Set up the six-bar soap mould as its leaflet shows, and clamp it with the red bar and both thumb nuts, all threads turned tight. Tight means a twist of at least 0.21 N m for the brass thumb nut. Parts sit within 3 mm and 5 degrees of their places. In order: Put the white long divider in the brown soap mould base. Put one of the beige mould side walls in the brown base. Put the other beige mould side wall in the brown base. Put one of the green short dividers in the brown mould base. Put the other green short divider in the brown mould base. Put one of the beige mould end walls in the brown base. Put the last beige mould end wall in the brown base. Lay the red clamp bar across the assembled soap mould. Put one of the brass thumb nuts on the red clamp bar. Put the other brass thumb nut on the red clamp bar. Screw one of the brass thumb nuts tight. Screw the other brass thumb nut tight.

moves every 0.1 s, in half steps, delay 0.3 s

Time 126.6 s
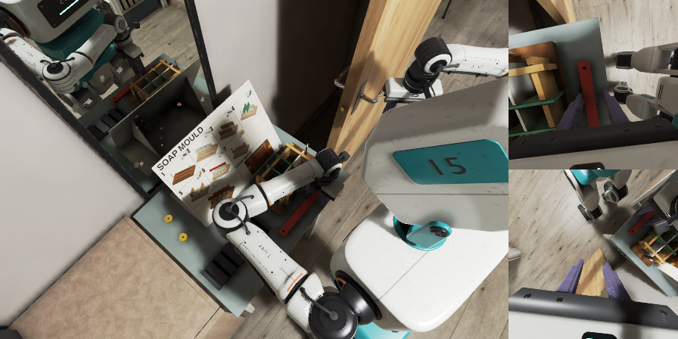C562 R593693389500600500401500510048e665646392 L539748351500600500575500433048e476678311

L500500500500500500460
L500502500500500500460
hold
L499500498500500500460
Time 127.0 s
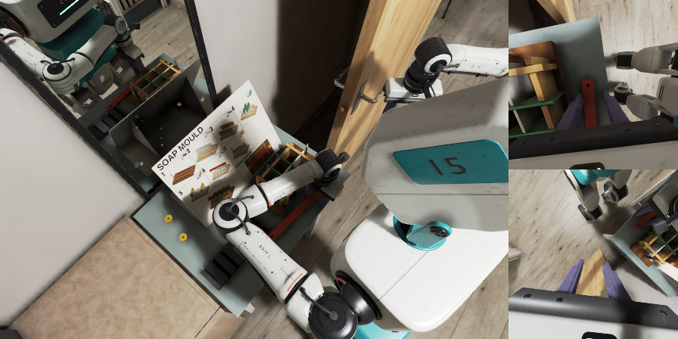C562 R593693389500600500401500510048e665646392 L539748351500600500575500433048e476678311

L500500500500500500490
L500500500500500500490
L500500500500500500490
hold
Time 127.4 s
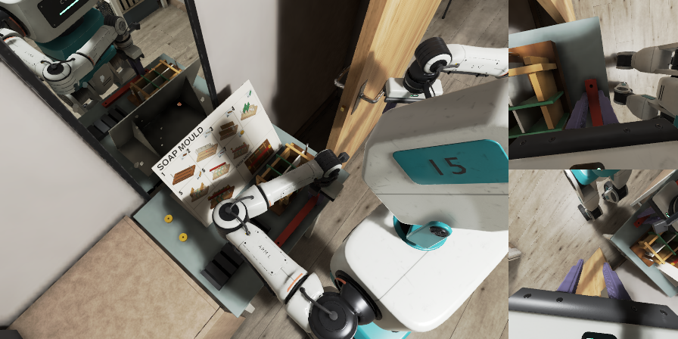C562 R593693389500600500401500510048e665646392 L539749351500600500575500433025e476678311

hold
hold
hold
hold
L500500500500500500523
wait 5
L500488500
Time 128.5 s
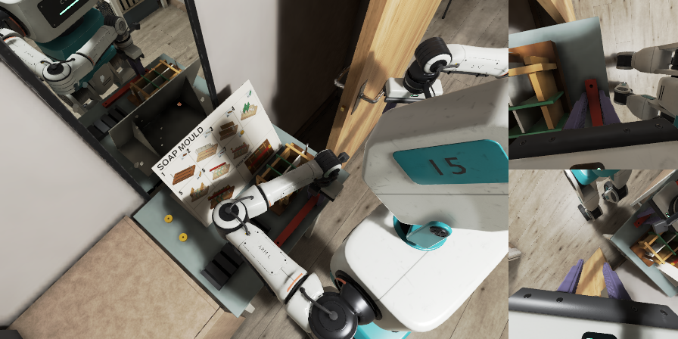C562 R593693389500600500401500510048e665646392 L539749351500600500575500433048e475678310

L500466500
L500454500
L500456500
L500468500
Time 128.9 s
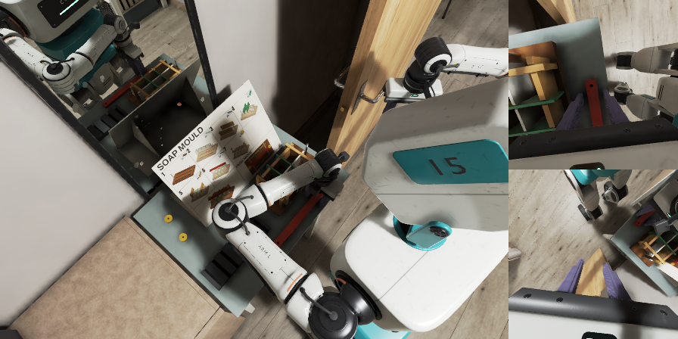C562 R593693389500600500401500510048e665646392 L539745351500600500575500433048e475676311

L500484500
L500494500
hold
hold
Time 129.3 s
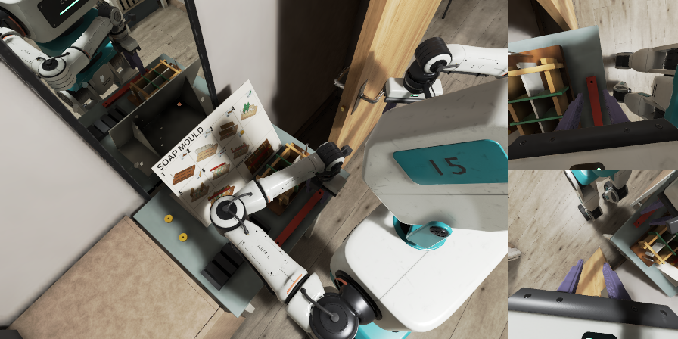C562 R593693389500600500401500510048e665646392 L539738351500600500575500433048e475672311

hold
L488498486
L476496471
L463496459
L460496454
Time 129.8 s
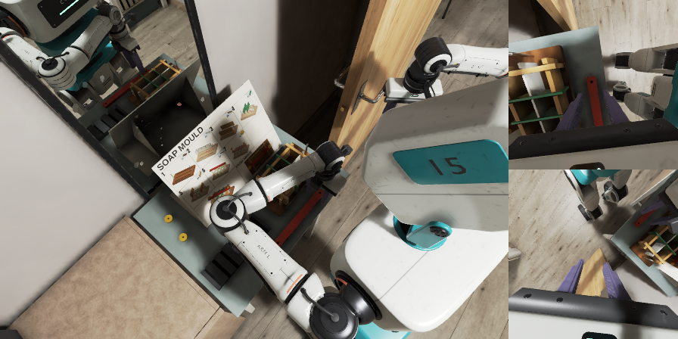C562 R593693389500600500401500510048e665646392 L539738351500600500575500433048e474672310

L467498462498498501500
L478502474
L489506488
L495506496
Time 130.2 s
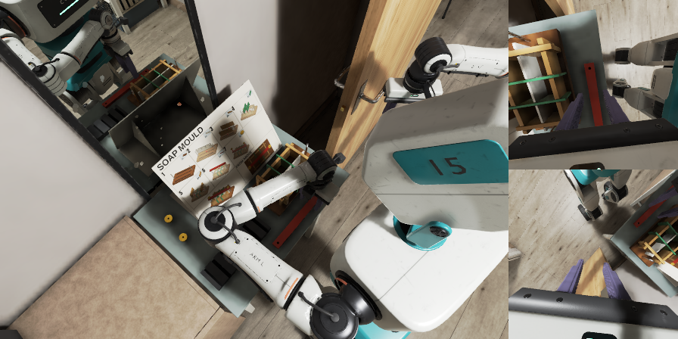C562 R593693389500600500401500510048e665647392 L531737342500600501575500434048e466672301

hold
hold
hold
L500524500
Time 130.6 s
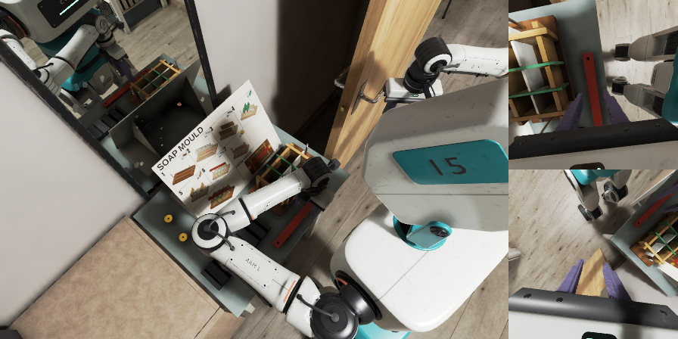C562 R593693389500600500401500510048e665646392 L529738339500600500575500434048e465672299

L500546500
L500548500
L501538502
L500524500
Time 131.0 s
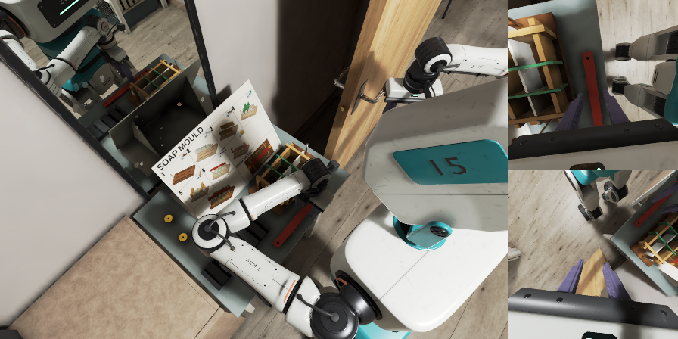C562 R593693389500600500401500510048e665646392 L529743339500600500575500434048e465675299

hold
hold
L500500500500500500460
L500500500500500500460
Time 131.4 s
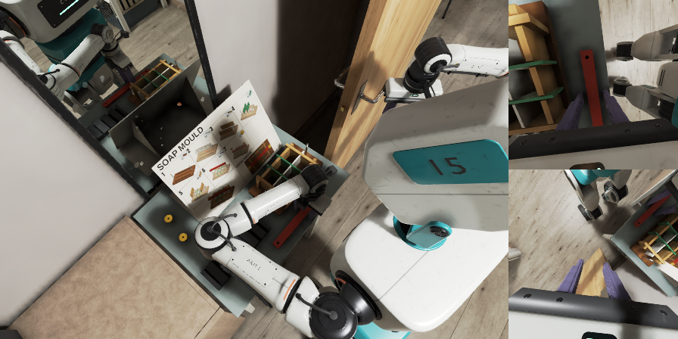C562 R593693389500600500401500510048e665646392 L529748339500600500575500434048e466678299

L500500500500500500460
hold
L500500500500500500467
hold
hold
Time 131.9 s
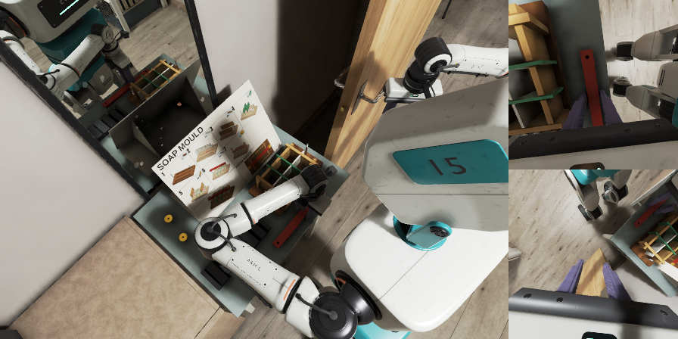C562 R593693389500600500401500510048e665646392 L529748339500600500575500434025e466678299

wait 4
L500476500
L501448502
L498418508
L494400521
L489400548
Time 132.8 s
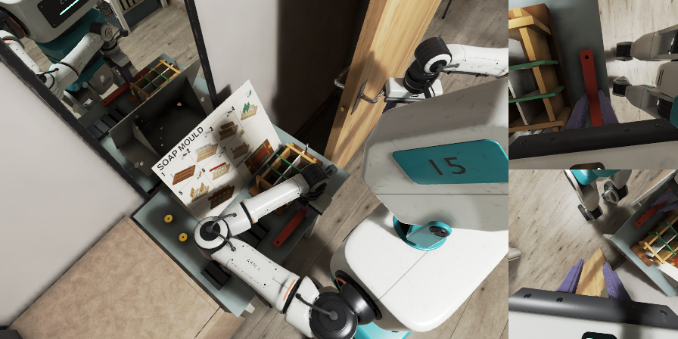C562 R593693389500600500401500510048e665646392 L529743340500600500575500434025e465675299

L482414574
L476442598499498498500
L472468613
L472486613
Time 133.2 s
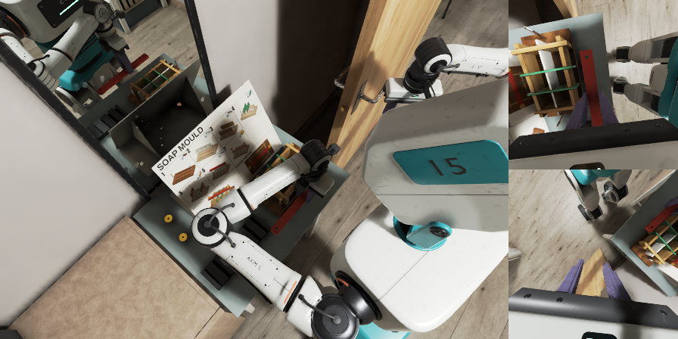C562 R593693389500600500401500510048e665646392 L526722350500600500575500434025e468664303

L476498598
L483514564504498502500
L491526533
L496524512
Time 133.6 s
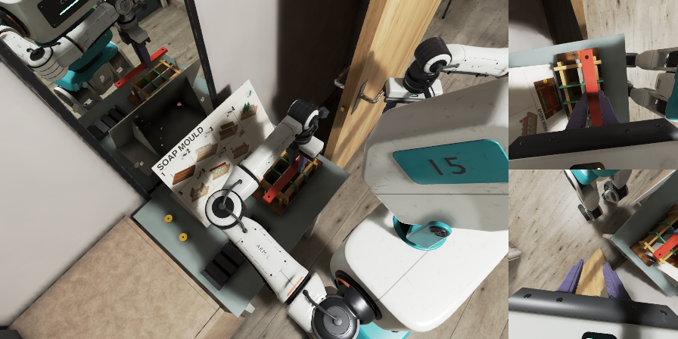C562 R593693389500600500401500510048e665646392 L521717373501600498576498435025e477661313

L499512503
L500504500
hold
hold
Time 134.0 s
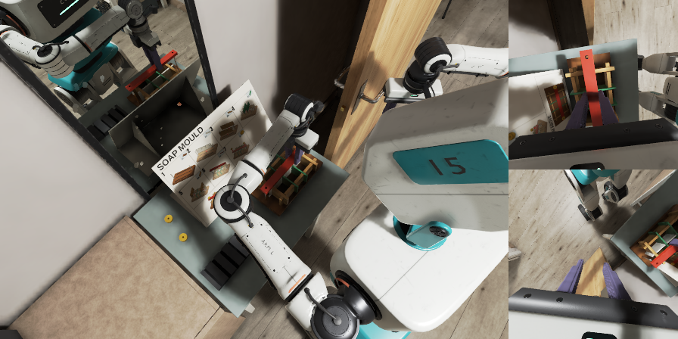C562 R593693389500600500401500510048e665646392 L520722377500600500576500435025e479663314

L500502500
L499506498
L497508499
L497510499
L500510500
L500510500
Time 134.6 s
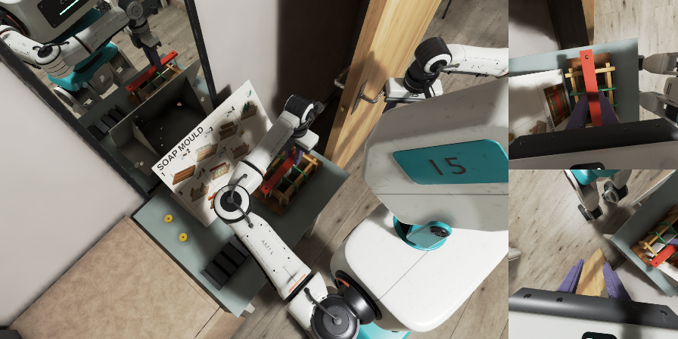C562 R593693389500600500401500510048e665646392 L519723377500600500576500435025e478664314

L500510500
L500512500
L502512499
L502510499
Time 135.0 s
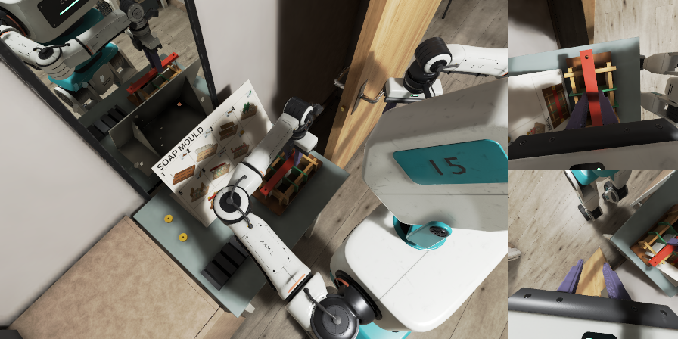C562 R593693389500600500401500510048e665646392 L519725377500600500576500435025e478665314

L500510500
L500512500
L500512500
L500510500
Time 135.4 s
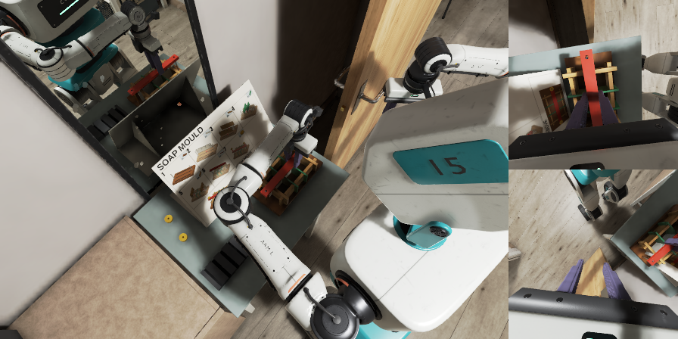C562 R593693389500600500401500510048e665646392 L519727377500600500576500435025e478666314

L500512500
L500514500
L500496500
hold
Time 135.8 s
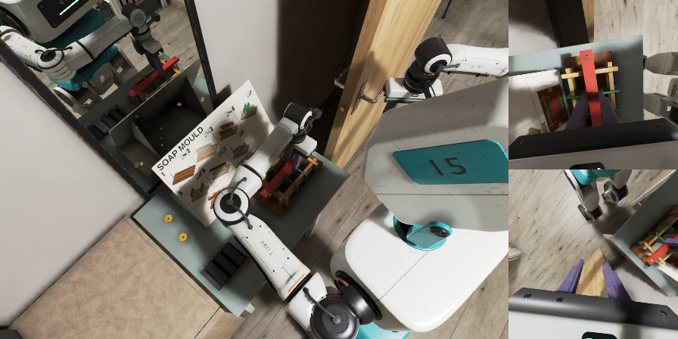C562 R593693388500600500401500510048e665646392 L519729377501600501576500435025e478667314

hold
hold
hold
hold
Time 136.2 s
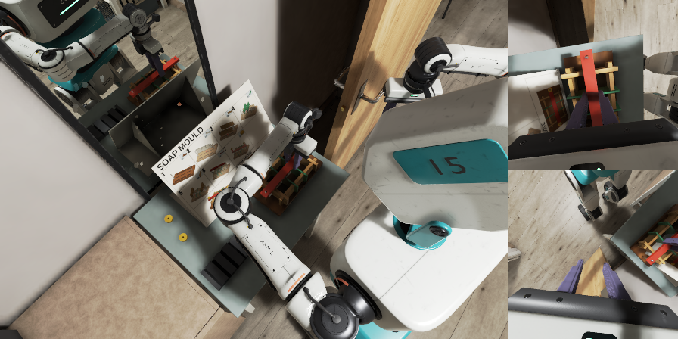C562 R593693389500600500401500510048e665646392 L519729377500600500576500435025e478667314

L500502500
L499504503
L498506501
L498508501
L499508498
L501508497
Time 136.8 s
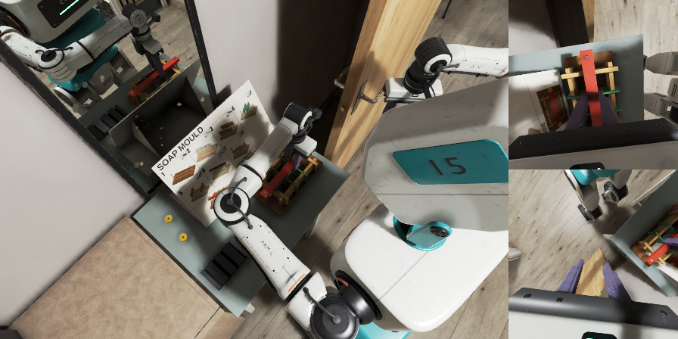C562 R593693389500600500401500510048e665646392 L519730377500600500576500435025e478667314

L503508498
hold
L504508499
L506508501
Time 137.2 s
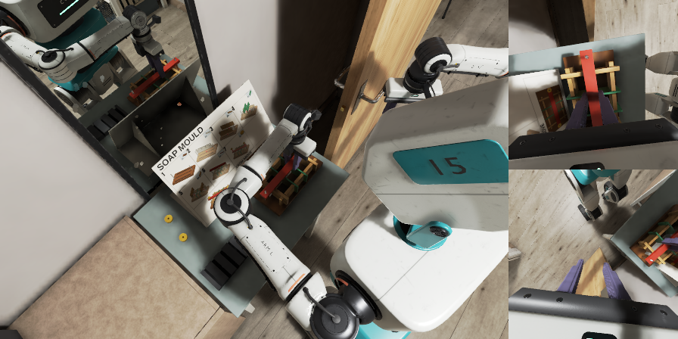C562 R593693389500600500401500510048e665646392 L519731377500600500576500435025e478668314

L504506502
L501506502
L500508500
hold
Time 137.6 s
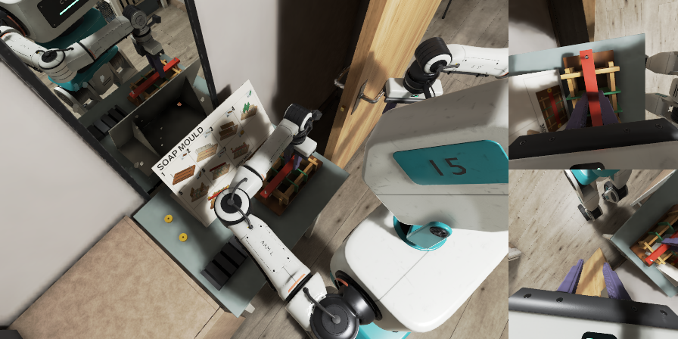C562 R593693388500600500401500510048e665646392 L519731377500600500576500435025e478668314

L502508499
hold
hold
L500500500500500500500
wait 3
L500502500500500500523
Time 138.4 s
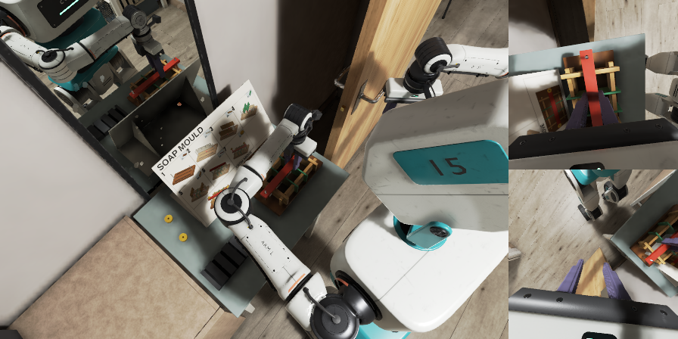C562 R593693389500600500401500510048e665647392 L519731377500600500576500435025e478667314

L500504500
L502506499
hold
hold
hold
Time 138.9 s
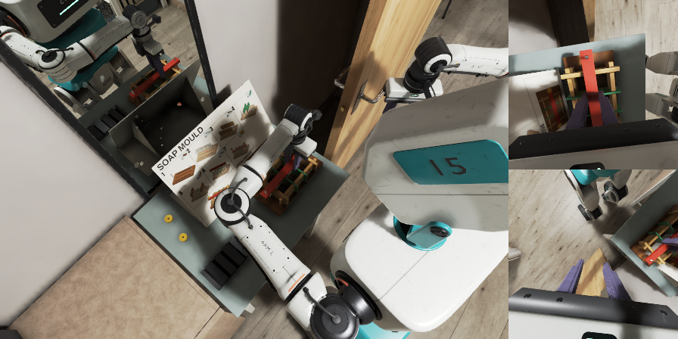C562 R593693389500600500401500510048e665646392 L519731377500600500576500435025e478667314

hold
hold
L500480500
L497458495500496500500
L477446479500476500500
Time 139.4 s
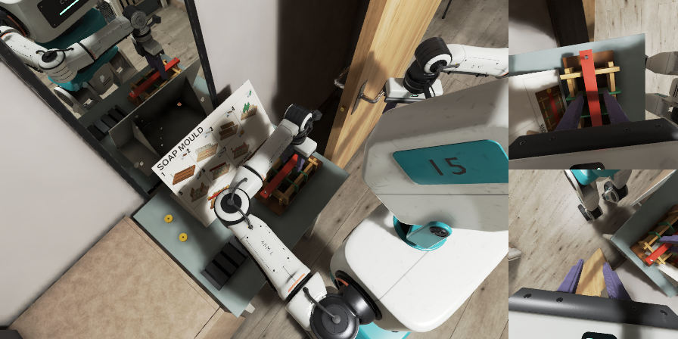C562 R593693389500600500401500510048e665646392 L519731377500600500576500435048e478668314

L452450457500452500500
L428468435496430501500
L414490421493414500500
L410500416491406501500
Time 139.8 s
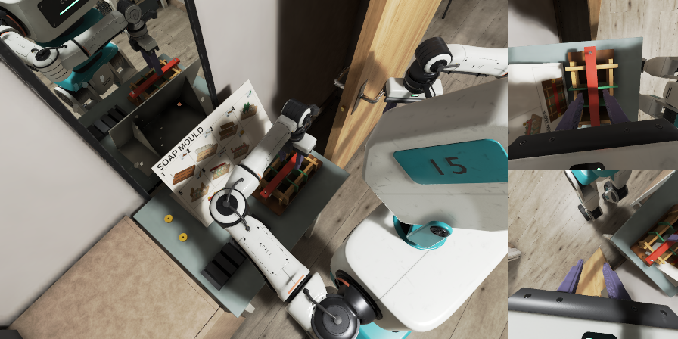C562 R593693389500600500401500510048e665647392 L514721372500600500587500451048e473663309

L409500414490404499500
L409500414490406499500
L409502414491406497500
L411502413492406496500
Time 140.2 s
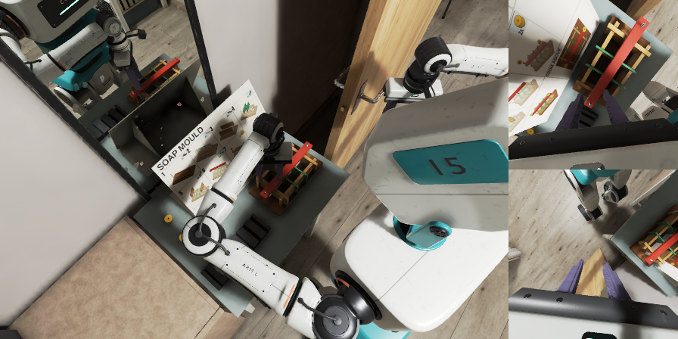C562 R593693389500600500401500510048e665647392 L495720354502600495598499518048e460663291

L412500415492406496500
L411498420494406494500
L410500426494406492500
L406502431497406492500
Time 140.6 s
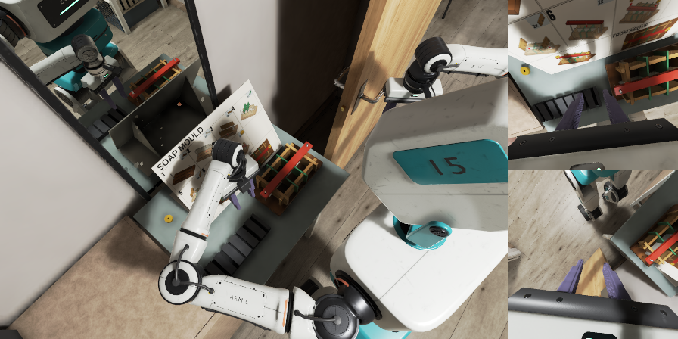C562 R593693389500600500401500510048e665647392 L475720335509599494562499579048e452664267

L403504437497406492500
L395506450498406494500
L388508469501410494500e508498458
L386512506501424497500e501498504
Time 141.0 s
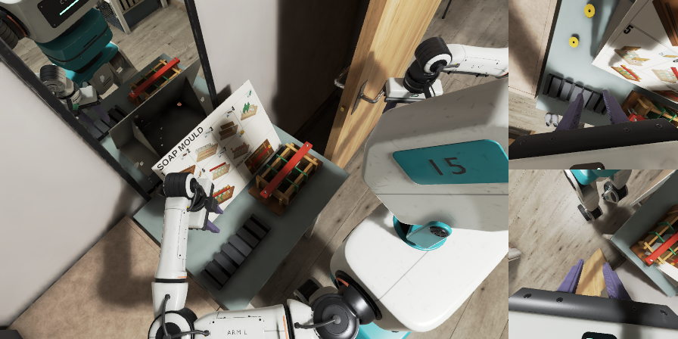C562 R593693389500600500401500510048e665647392 L454720319518598502494499600048e452666244

L390518540500438500500e490500550
L398528568498454501500e489504582
L408536578499466503500e494506603
L427546570499476503500
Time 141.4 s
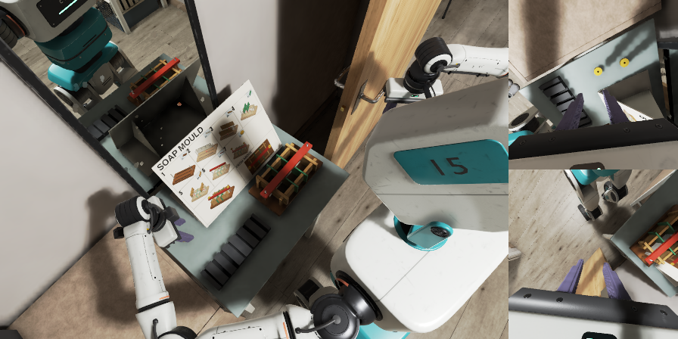C562 R593693389500600500401500510048e665646392 L429723319517598513438500579048e452666244

L446556555501482504500
L469554533501490504500
L490542514
L499524506
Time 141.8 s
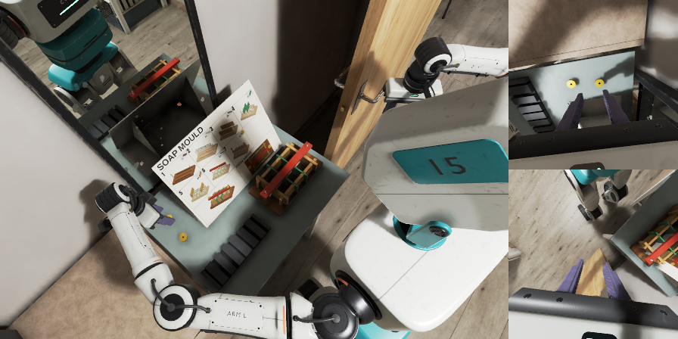C562 R593693389500600500401500510048e665646392 L413732333515598516423501563048e452669265

L501510504
hold
L501502502
hold
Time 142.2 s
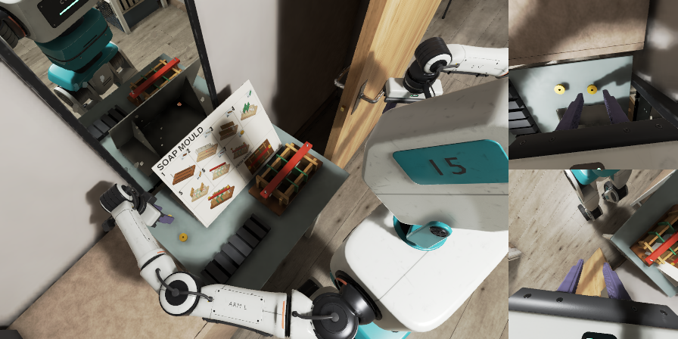C562 R593693389500600500401500510048e665646392 L411738335513598516422500562048e452671267

hold
L503520498
L505540497
L501546497
L499538498
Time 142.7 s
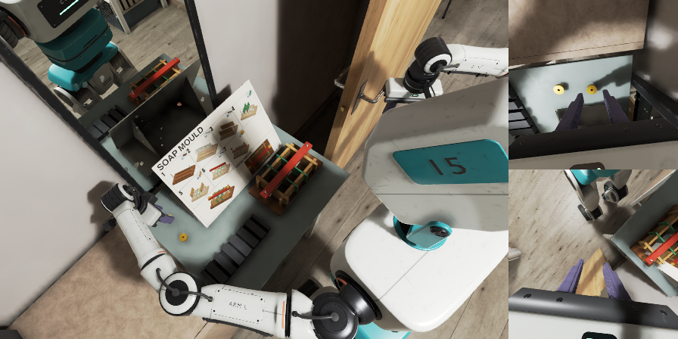C562 R593693389500600500401500510048e665646392 L412740335513598516422500563048e452672267

L501522502
hold
hold
L500502500500500500473
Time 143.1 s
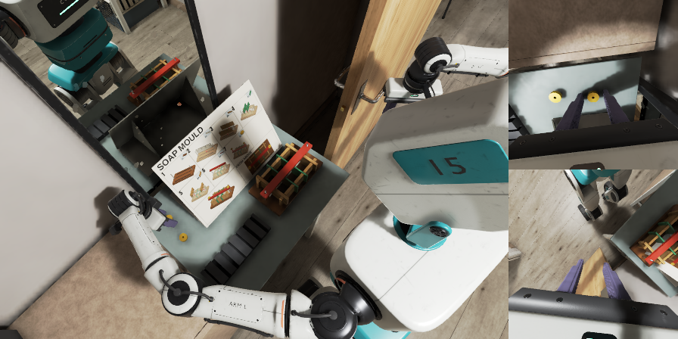C562 R593693389500600500401500510048e665646392 L412748334513598516422500563048e452675267

hold
hold
hold
hold
hold
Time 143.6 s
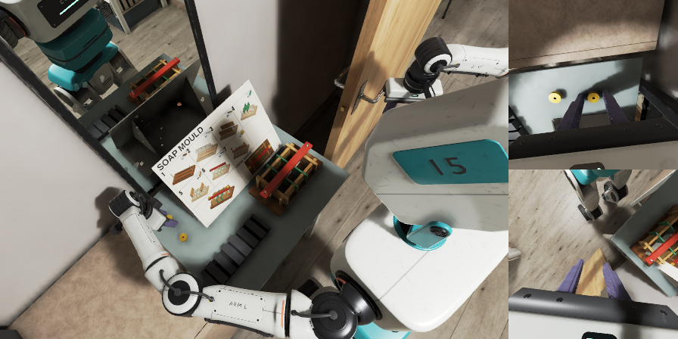C562 R593693389500600500401500510048e665646392 L412748334513598516422500563026e452675267

L498502501500500500492
hold
hold
L498478501
L502450499
